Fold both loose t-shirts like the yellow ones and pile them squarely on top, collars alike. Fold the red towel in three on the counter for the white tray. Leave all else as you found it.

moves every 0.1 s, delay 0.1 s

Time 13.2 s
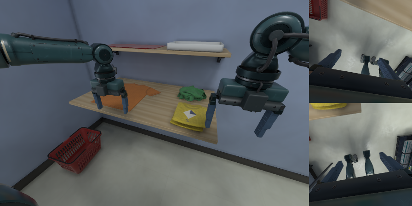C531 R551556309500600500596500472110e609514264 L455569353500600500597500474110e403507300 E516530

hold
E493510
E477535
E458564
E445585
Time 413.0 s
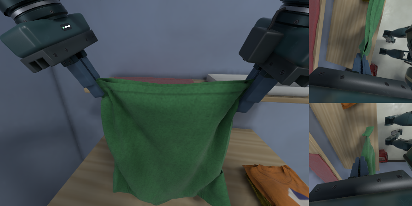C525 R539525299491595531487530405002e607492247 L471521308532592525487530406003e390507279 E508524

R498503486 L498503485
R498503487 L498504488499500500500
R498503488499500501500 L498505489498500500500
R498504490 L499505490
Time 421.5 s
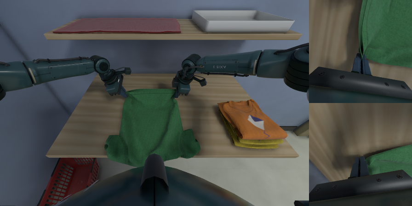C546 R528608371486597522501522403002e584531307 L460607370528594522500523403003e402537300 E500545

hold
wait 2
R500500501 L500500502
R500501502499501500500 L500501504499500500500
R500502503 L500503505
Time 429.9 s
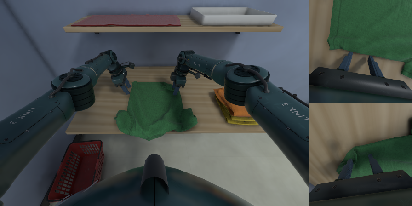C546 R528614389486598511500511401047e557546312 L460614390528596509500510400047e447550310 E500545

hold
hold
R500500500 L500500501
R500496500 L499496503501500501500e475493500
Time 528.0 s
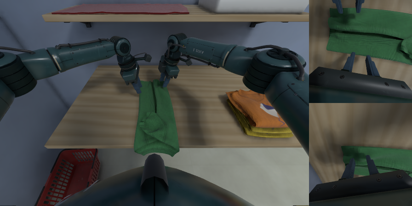C546 R510593379480597514530520407033e566536312 L480593367523597508500509400032e416536307 E500545

R499504498494515504497 L502504520500500500497
R498504498494513503500 L502504518
R498504498495512502500 L502504516
R499502498496509502500 L501503512
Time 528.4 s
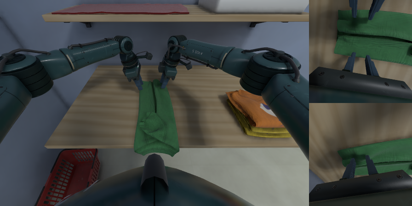C546 R509595378478597510509512401030e565538312 L481595375523597508500508400029e424538309 E500545

R500501499498506501500 L501502508
R500501500499503500500 L500501504
hold
hold
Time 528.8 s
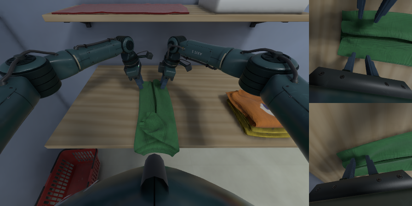C546 R509596378478597509500509400030e565538312 L481596378523597508500508400029e428539310 E500545

hold
B504500500
B516499500
B530499499
B537499499
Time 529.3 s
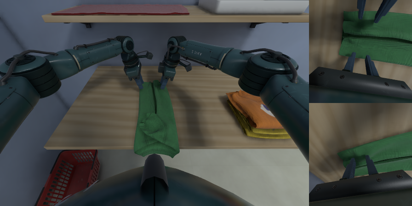C545 R509595378478597509501509400030e565538313 L481595378523597509500509400029e428539311 E500545

B532499500
B517499500
R500498498
hold
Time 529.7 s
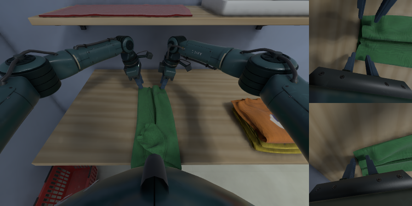C546 R509596378478597508501509400030e564538311 L481596377523597508500508400029e428539309 E500545

L500499500
hold
hold
hold
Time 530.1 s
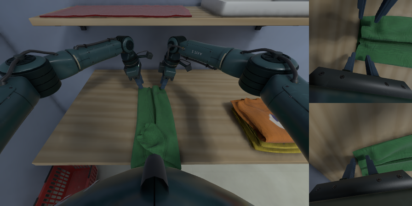C546 R509596378478597509501509400030e565538312 L481596378523597508500509400029e428539310 E500545

R500501500 L499501500
R500503500499500500500 L499503499499500500500
R500504499498500499500 L498505499498500501500
R500505499497500499500 L498506499498500501503
R500506499497500499500 L498506499498499501500
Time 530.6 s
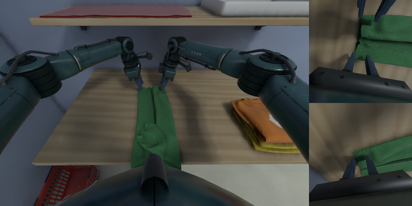C546 R509597378478597507501508400030e564538312 L481597377522597507500507400029e428540310 E500545

R500506499 L497506499498499501500
R500505500498500500500 L498505499498500501500
R500503500 L499503499
L500501499499500500500
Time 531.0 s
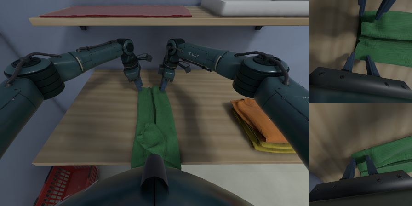C546 R509599378479598504501504400030e561540312 L480599377521598504501504400032e430541310 E500545

hold
L500500500
hold
R500501500
R500502500500500499500 L500502500
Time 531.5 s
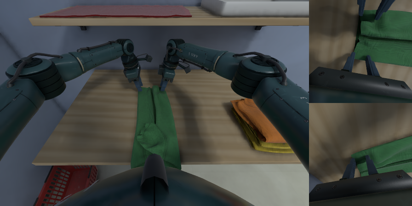C546 R509599377479598503501504400030e561540312 L480599377521598503501503400032e430541310 E500545

R499503500 L500503500
R498503500 L500504500
R499503500 L500503501
R499503500 L500503500
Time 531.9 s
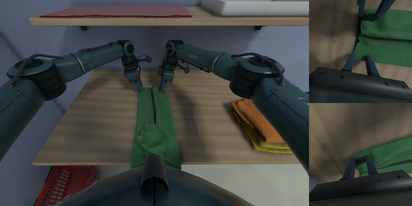C546 R509600378480598503501504400030e560541312 L480601377521598503501503400032e430542310 E500545

R498503500 L500503500500500500497
R498503500 L500503500500500500496
R499503500 L500503500
R499503500 L500504500500500500503
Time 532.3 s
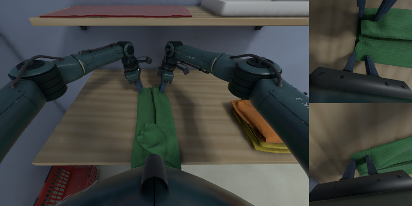C546 R508602378480598503501504400030e559541312 L480602377521598503501503400028e430542310 E500545

R498503500500500500497 L500504500500500500490
R498503501500500500497 L500504501500500500490
R499503502500500500495 L500503501500500500490
R499504502 L500504502
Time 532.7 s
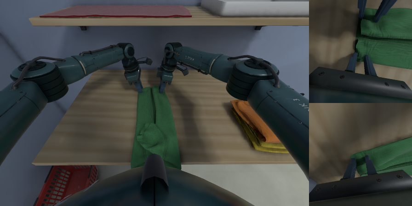C546 R507603378480598503501504400023e558542312 L480603377521598504501503400020e431543311 E500545

R499504502500500500496 L500504502500500500497
R499503503 L500504503
R500503503500500500495 L500504503500500501496
R500504503 L499504503
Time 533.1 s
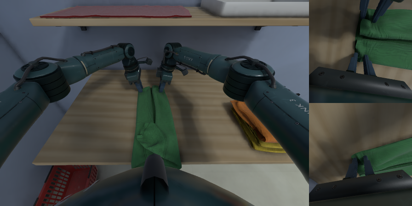C546 R507603379480598503501503400015e556542313 L480603378521598504500504400015e432543311 E500545

R500504503500500500496 L499504503500500500496
R500504503 L500504503
R500504503500500500497 L500504503500499500497
hold
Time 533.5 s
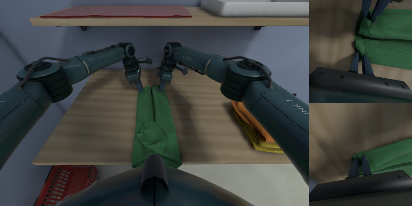C546 R507603380479598503501503400007e554543313 L480603379521598503500503400008e433543311 E500545

R500504502500500500497 L499504503500500500497
R500504503
R499504503 L500504503
R500505503 L500504503
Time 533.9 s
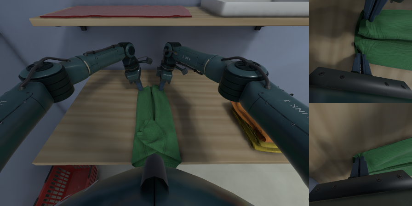C546 R507603381479598503501503400002e553543312 L480603380521598503501503400004e434544311 E500545

R500504502 L500504503
hold
R500505501
hold
hold
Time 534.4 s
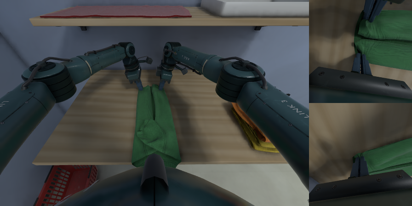C546 R507603381479598503501503400002e551543312 L480603380521598503501503400004e436544311 E500545

hold
R501502501501500500500 L499501501501500500500
R502499500502500500500 L499498501502500500500
R504494499504500500500 L500494500504500501500
R505490497505500500500 L500489498505500501500
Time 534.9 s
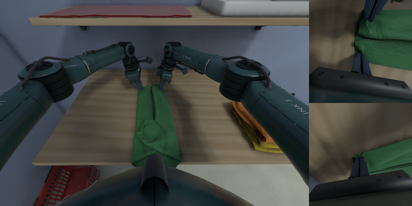C546 R507603381479598505501505400002e553543312 L480603380521598505500505400004e434543311 E500545

R507487495507500500500 L501487496507499501500
R509488493509500499500 L501487493509499501500
R510488492511500499500 L502488491510500501500
R508489490511500499500 L501489490510500501500
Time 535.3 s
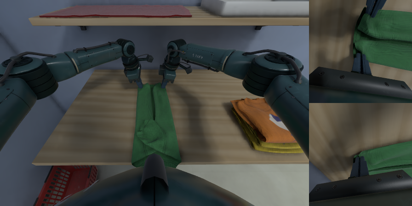C546 R511598378480597517501517401002e567538312 L480597378519597517501517401004e426540310 E500545

R506489489510501499500 L501490489511500501500
R505490489510501499500 L501490488510500501500
R504490489510500499500 L501491487510500500500
R504491488509500499500 L502491487509500500500e484489493
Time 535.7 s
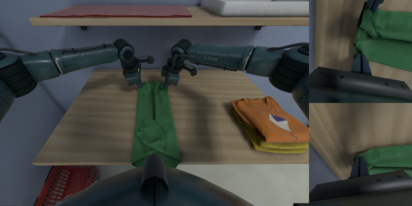C546 R514593374482593532500532405002e580533309 L481593373517593532501532405004e416536307 E500545

R503492486509500500500 L501492486509500500500
R503492486509500500500 L501492486508500500500
R502493487507500500500 L501493487507500500500
R501494489506500500500 L500495488506500500500
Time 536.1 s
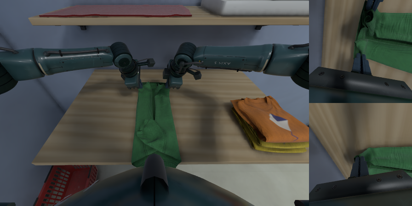C546 R515589368482588544500545411002e587529306 L481589368517588544501544410004e409532304 E500545

R501496491504500500500 L501497490504500500500
R501498493503500500500 L500497493503500500500
R500499496
hold
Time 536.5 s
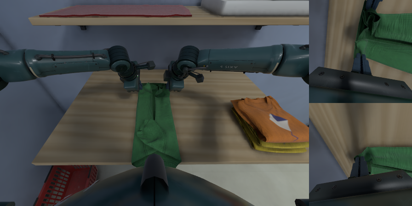C546 R515588364482585549500550413002e591528304 L482587364517585549501550413004e406531302 E500545

hold
hold
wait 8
B497500500
B487500500
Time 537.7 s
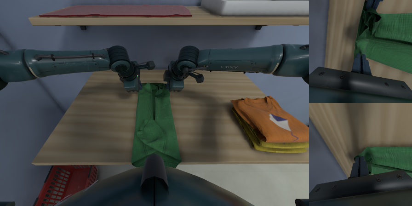C546 R515588364482585549500550413002e591528304 L482587364517585549501550413004e406531302 E500545

B474500500
B460500499
B450500499
B442500499
